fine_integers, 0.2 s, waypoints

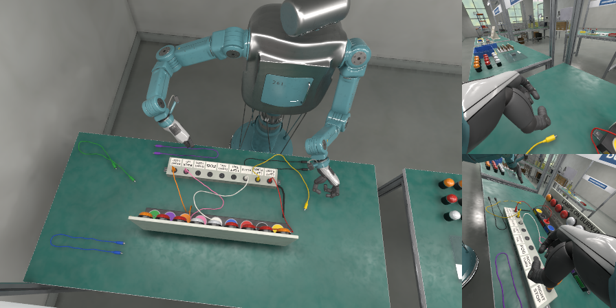R 369 -403 189, -16 20 -97, 77 64 1, 9, tips 17 30 106, 18 64 108, 6 44 74. L 557 178 160, 58 -17 -80, -28 -96 0, 10, tips 17 -29 106, 17 -65 108, 6 -43 74. Base. Camera 921 -210 1293, -42 0 -91, -8 100 3
36945,-40339,18938,-12256,-26332,-1695,906,1738,3005,10590,1774,6447,10772,632,4374,7409,55652,17815,15962,28684,-4051,9541,991,1745,-2913,10626,1748,-6474,10790,633,-4334,7406,0,0,0

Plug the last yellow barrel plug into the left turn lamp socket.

36869,-40393,18955,-12244,-26333,-1676,870,1741,2996,10591,1784,6447,10735,630,4351,7392,55569,17771,16028,28669,-4064,9565,1016,1744,-2853,10668,1728,-6442,10784,630,-4366,7423,223,656,-272
